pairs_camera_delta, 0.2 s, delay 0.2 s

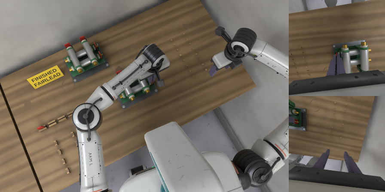R 307 -110 1003, 1 24 97, 89 -45 11, 60. L 30 -75 1078, 0 25 97, -89 45 -12, 3. Base. Camera 1128, -1 -24 -97

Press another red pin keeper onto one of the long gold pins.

R: position x=+0 y=+0 z=+0 | L: position x=+0 y=+4 z=+16 grip=-3
